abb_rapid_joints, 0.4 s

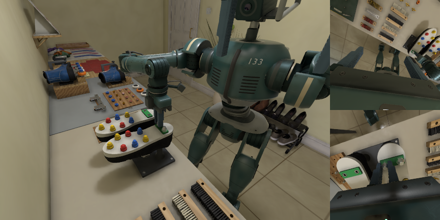R joints 85 45 -77 121 -88 100 -85, 374 -150 172, -1 1 -100, 32 95 1, 16. L joints 148 14 -131 59 -34 105 -148, 470 151 482, 0 0 -100, 0 -100 0, 110. Torso joints 368. Base. Camera 728 203 527, -63 -58 -52, -68 74 1
T_ROB_R: MoveAbsJ [85.1,44.7,-77.0,120.8,-87.7,99.7,-85.1], vmax, fine, tool0;
T_ROB_R: g_MoveTo 15.7;
T_ROB_L: MoveAbsJ [148.1,14.3,-130.5,59.1,-34.0,105.4,-148.5], vmax, fine, tool0;
T_ROB_L: g_MoveTo 110.0;
Set_torso [367.5];
Set_base [0.0,0.0,0.0];

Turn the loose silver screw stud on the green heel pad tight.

T_ROB_R: MoveAbsJ [85.3,44.3,-77.5,120.7,-87.8,99.6,-35.2], vmax, fine, tool0;
T_ROB_R: g_MoveTo 0.0;
T_ROB_L: MoveAbsJ [148.1,14.5,-130.5,59.4,-34.0,105.2,-148.4], vmax, fine, tool0;
Set_torso [368.6];
